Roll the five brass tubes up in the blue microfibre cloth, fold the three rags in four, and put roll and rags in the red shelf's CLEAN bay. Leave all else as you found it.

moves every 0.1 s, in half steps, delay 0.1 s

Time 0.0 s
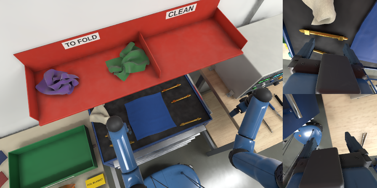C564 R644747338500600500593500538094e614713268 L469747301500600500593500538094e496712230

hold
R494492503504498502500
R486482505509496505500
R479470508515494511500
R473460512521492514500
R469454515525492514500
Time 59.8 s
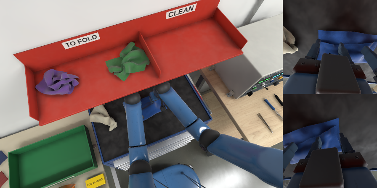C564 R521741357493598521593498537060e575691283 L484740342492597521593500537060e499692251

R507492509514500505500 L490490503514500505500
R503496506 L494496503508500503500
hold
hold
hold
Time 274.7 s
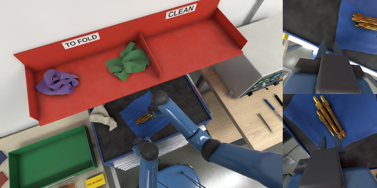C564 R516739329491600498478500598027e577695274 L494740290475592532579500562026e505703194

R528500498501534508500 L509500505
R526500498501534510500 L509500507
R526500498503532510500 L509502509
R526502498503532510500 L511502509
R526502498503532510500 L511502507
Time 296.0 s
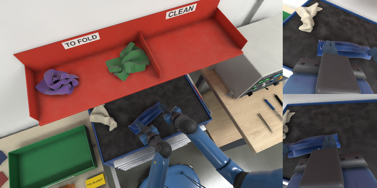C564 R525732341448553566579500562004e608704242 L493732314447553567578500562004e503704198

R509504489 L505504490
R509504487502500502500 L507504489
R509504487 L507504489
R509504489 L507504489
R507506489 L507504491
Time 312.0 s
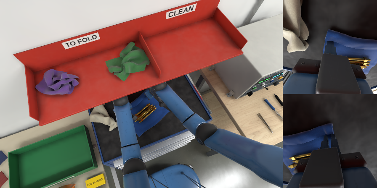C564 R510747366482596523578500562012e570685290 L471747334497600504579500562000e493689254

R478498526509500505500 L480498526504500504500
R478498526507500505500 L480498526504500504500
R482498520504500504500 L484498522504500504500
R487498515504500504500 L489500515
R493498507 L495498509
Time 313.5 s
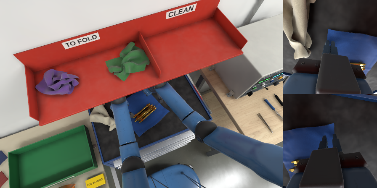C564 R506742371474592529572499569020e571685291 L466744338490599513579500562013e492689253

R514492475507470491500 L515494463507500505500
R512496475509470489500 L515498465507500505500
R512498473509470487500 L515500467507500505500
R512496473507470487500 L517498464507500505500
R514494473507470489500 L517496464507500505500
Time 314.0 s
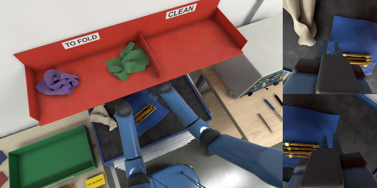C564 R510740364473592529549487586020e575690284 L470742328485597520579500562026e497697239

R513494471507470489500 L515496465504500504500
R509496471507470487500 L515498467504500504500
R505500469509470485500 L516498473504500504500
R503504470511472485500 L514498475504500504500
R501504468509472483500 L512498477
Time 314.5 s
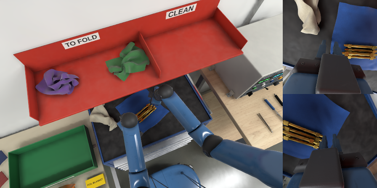C564 R513738356476593528519476595020e578694278 L475741318481595525579500562026e501701227

R499504466509472483500 L512500477502500502500
R499504466511474485500 L512498477502500502500
R501504466511474483500 L512498475502500502500
R501502466509472483500 L512498475504500502500
R499504466509472485500 L512500475504500502500
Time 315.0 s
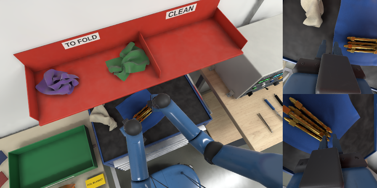C564 R513740346483593532489466593020e579697272 L478741312479594528579500562026e503703219

R495504468509472487500 L514500477502500502500
R493502470507470489500 L514498477502500504500
R490502473503468494500 L516498474
R486502475500468498500 L516500473502500502500
R486502475500468500500 L516500474
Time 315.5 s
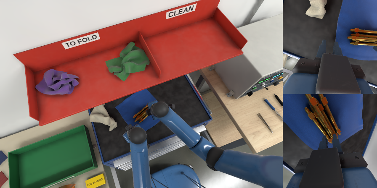C564 R512740338483593534459462583020e581699266 L482740305476592530579500562026e505704210

R486502475500468502500 L516500474502500502500
R486502481500472502500 L512500479
R491500487500480500500 L509500485
R495500492500490500500 L505500491
hold
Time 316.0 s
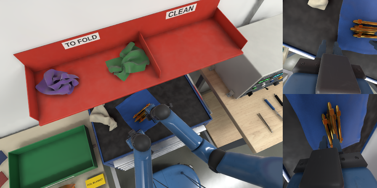C564 R508741332475592528439462569020e583699264 L486740299475591532579500561026e505704202

L500500500502500500500
hold
hold
R500504500500500500496 L500498500
R500510502
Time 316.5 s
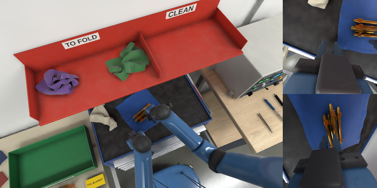C564 R508741332474592528438462569020e583700264 L486740298475591533579499561026e505704201

R500514504498500498500
R500516504498500498506
R500514502
R500512500
R500508498
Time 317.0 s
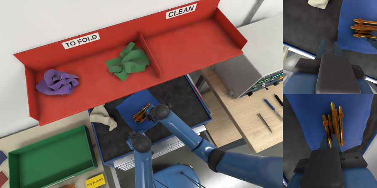C564 R508745332475593527438463569016e583699265 L486740299475591533579499561026e505704202

R500504500
R500504500
hold
hold
hold
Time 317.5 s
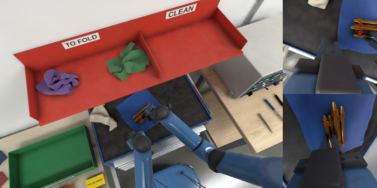C564 R508746332475593527438463569016e583699265 L486740298475591533579499561026e505704202

hold
R504502498500500498500
R506502495498500496500
R507502493493500495500
R507502493491500493500
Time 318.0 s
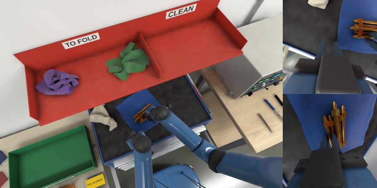C564 R508746332476593527437464569016e583699265 L486740298475591533579499561026e505704202

R507502493489500489500
R507502493487500487500
R506502495
R502502498
hold
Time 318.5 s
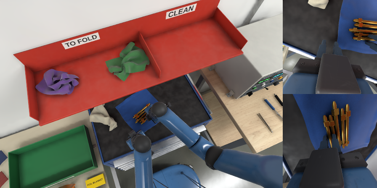C564 R510746330483597519435475572016e580698267 L486740298475591533579499561026e505704202

hold
hold
hold
R504500496
R507498491498500498500
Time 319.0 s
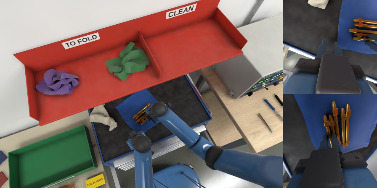C564 R510746330483597519435475572016e580698267 L486740298475591533579499561026e505704202

R507498489
R507500489
hold
hold
hold
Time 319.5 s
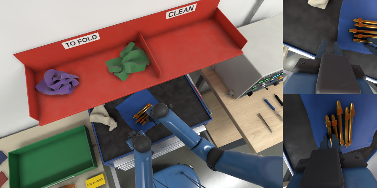C564 R512746328484597518435476572016e581699266 L486740298475591533579499561026e505704202

hold
hold
R496496502493500495518
R494492505489500489500
R493490507487500487500
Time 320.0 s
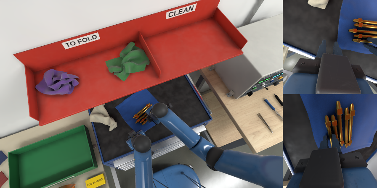C564 R511746328486598516434479572016e580698267 L486740298475591533579499561026e505704202

R495492507485500487500
R496496504483500485500
R500500500482500483500
hold
hold
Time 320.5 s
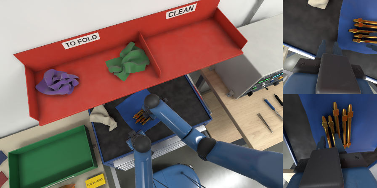C564 R510744330499600501433499574034e571692276 L486740299475591533579499561026e505704202

R500498498500500500500
R500498500
hold
hold
hold
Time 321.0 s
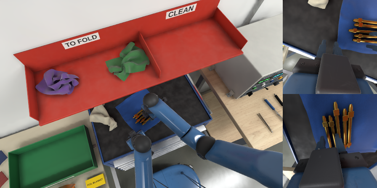C564 R510744329500600500433500574034e570691277 L486740298475591533579499561026e505704202

R509500509500500500514
R520500518500502500500
R529500530
R533498537500502500500
R535498537
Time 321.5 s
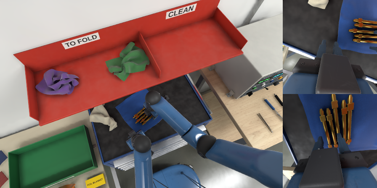C564 R514744333500600500433500575048e571691278 L486740298475591533579499561026e505704202

R533500533
R524504524
R515506515500502500500
R507510505
R502512500
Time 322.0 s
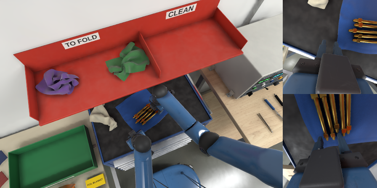C564 R521745341500600500434500575048e574691282 L486740299475591533579499561026e505704202

R505508493
R509504489
R513502485
R513500483
R511500485
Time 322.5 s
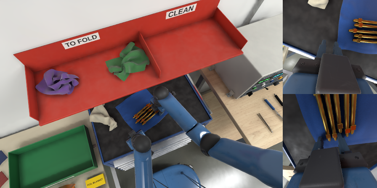C564 R523747339500600500434500576048e576693279 L486740299475591533579499561026e505704202

R507500489
R504500496
hold
hold
R498500500
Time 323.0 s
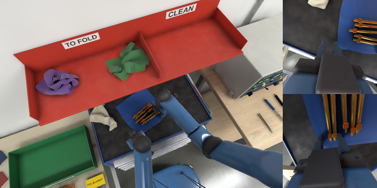C564 R525747337500600500434500576048e578694277 L486740299475591533579499561026e505704202

R496498500500502500500
R492498499500504500500
R490500497502504500500
R481500490
R474498480
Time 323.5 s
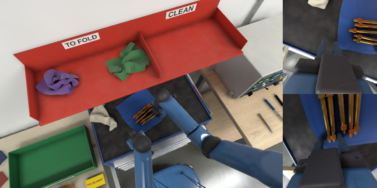C564 R523747337500600500436500577048e577694278 L486740299475591533579499561026e505704202

R472498476
R470500475
R470500475
R472500476
R478500482
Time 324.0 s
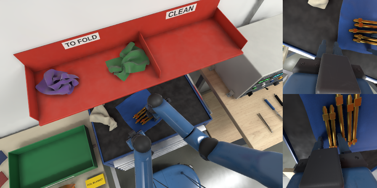C564 R515747330500600501436500577048e573693276 L486740298475591533579499561026e505704202

R483500485
R491500493
hold
hold
R500500500498502502460
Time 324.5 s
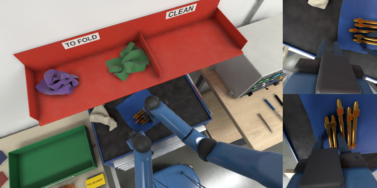C564 R512747328500600501436500577048e572693275 L486740298475591533579499561026e505704202

R498500500498502502460
R498500502500500500460
R498498502500500500460
R498498502
R498500502
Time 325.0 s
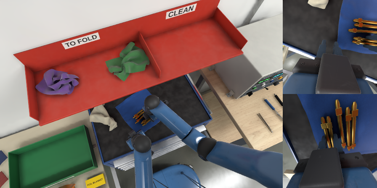C564 R511747328500600500437500578024e572692275 L486740299475591533579499561026e505704202

hold
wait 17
R494498499
R488498495500498500500
R483498493500496500500
R481496494500496500500
